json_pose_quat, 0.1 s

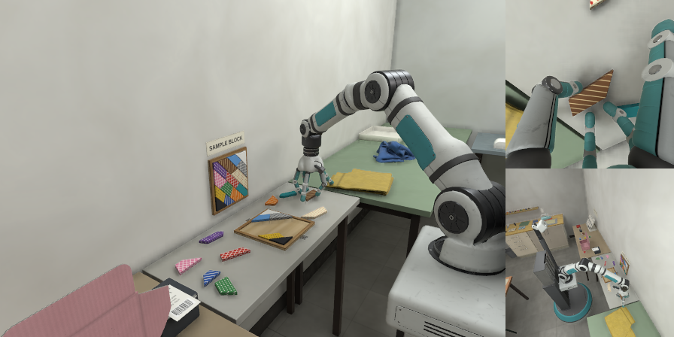R 608 -342 22, 0 0 -100, 100 -7 0, 48, tips 0 -32 147, 112 -37 129, 19 26 147, -19 26 147, -109 -35 133. Base. Camera 48 778 542, 57 -76 -32, -81 -59 -4
{"arm": {"position": [0.608, -0.342, 0.022], "rotation": [0.001, -0.732, -0.682, -0.002], "gripper": 0.048, "thumb": [0.000, -0.032, 0.147], "index": [0.112, -0.037, 0.129], "middle": [0.019, 0.026, 0.147], "ring": [-0.019, 0.026, 0.147], "little": [-0.109, -0.035, 0.133]}, "base": [0.000, 0.000, 0.000]}

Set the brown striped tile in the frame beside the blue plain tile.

{"arm": {"position": [0.608, -0.343, 0.016], "thumb": [0.000, -0.033, 0.147], "index": [0.113, -0.037, 0.129], "little": [-0.112, -0.036, 0.130]}}
